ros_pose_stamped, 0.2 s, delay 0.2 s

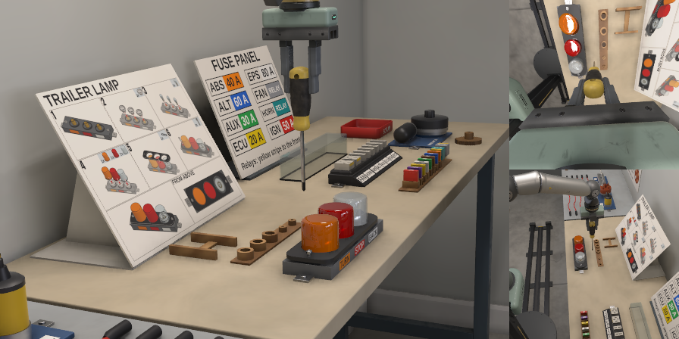R 207 -496 254, 0 0 -100, 3 -100 0, 31. Camera 1404 18 425, -87 -44 -23, -44 90 -4
pose: {position: {x: 0.2069, y: -0.4965, z: 0.2538}, orientation: {x: -1.000, y: -0.015, z: 0.000, w: 0.000}}
gripper: {position: 0.0312}

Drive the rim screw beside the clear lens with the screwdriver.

pose: {position: {x: 0.1502, y: -0.4340, z: 0.2487}, orientation: {x: -1.000, y: -0.023, z: 0.001, w: 0.001}}
gripper: {position: 0.0227}
